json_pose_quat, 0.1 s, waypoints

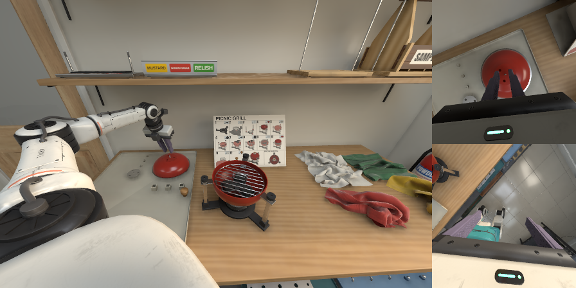R 336 -161 1258, 0 0 -100, 0 -100 0, 128. L 355 743 969, 27 21 -94, 62 -78 0, 26. Base. Head 50 30. Camera 128 69 1388, 56 66 -50, 77 -64 0
{"right": {"position": [0.336, -0.161, 1.258], "rotation": [0.000, 1.000, 0.000, 0.000], "gripper": 0.128}, "left": {"position": [0.355, 0.743, 0.969], "rotation": [0.056, -0.930, -0.325, -0.163], "gripper": 0.026}, "base": [0.000, 0.000, 0.000], "head": [0.873, 0.522]}

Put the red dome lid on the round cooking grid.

{"right": {"position": [0.335, -0.162, 1.258]}, "left": {"position": [0.355, 0.743, 0.965], "rotation": [0.054, -0.931, -0.325, -0.160]}, "base": [0.001, 0.000, -0.001], "head": [0.864, 0.520]}
